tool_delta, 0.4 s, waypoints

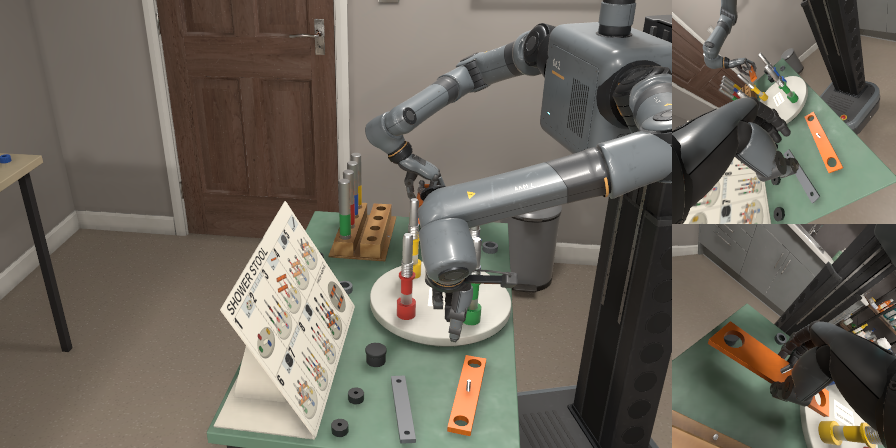R 210 784 1639, 1 100 0, 98 -1 -19, 36, tips 16 21 123, 26 73 124, 6 74 124, -14 43 57. L 181 683 951, 0 100 0, -18 0 -98, 36, tips 16 -20 124, 26 -73 125, 6 -73 124, -13 -40 66. Base. Camera 916, -1 46 89, 100 3 0

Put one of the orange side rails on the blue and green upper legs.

R444524425500499500485t503525493i499486497m500488497r500499501 L500500500500500500501t500500500i500499500m500500500r500500500 B500500500
